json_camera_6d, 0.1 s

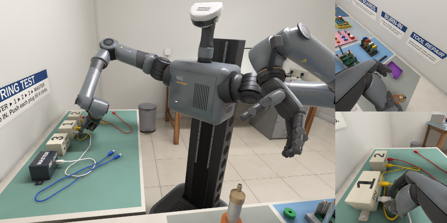R -430 100 988, -63 76 14, 2 -17 99, 1, tips 17 34 124, 25 59 125, 6 44 68, -13 42 60. L 219 45 425, -63 73 -26, -78 -58 25, 96, tips 17 13 122, 29 -106 123, 6 -107 125, -18 -107 121. Base. Camera 506, 5 -93 -36
{"right": {"position": [-0.430, 0.100, 0.988], "rotation": [-0.777, -0.623, -0.091, 0.017, -0.166, 0.986], "gripper": 0.001, "thumb": [0.017, 0.034, 0.124], "index": [0.025, 0.059, 0.125], "middle": [0.006, 0.044, 0.068], "ring": [-0.013, 0.042, 0.060]}, "left": {"position": [0.219, 0.045, 0.425], "rotation": [-0.036, -0.363, -0.931, -0.776, -0.577, 0.254], "gripper": 0.096, "thumb": [0.017, 0.013, 0.122], "index": [0.029, -0.106, 0.123], "middle": [0.006, -0.107, 0.125], "ring": [-0.018, -0.107, 0.121]}, "base": [0.000, 0.000, 0.000]}

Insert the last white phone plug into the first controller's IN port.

{"right": {"position": [-0.434, 0.100, 0.988], "rotation": [-0.777, -0.623, -0.092, 0.017, -0.167, 0.986], "gripper": 0.000, "thumb": [0.018, 0.038, 0.123], "index": [0.025, 0.056, 0.124], "middle": [0.006, 0.044, 0.068], "ring": [-0.013, 0.042, 0.060]}, "left": {"position": [0.219, 0.045, 0.425], "rotation": [-0.036, -0.362, -0.931, -0.776, -0.577, 0.254], "gripper": 0.096, "thumb": [0.017, 0.013, 0.122], "index": [0.029, -0.106, 0.123], "middle": [0.006, -0.107, 0.125], "ring": [-0.018, -0.107, 0.121]}, "base": [0.000, 0.000, 0.000]}
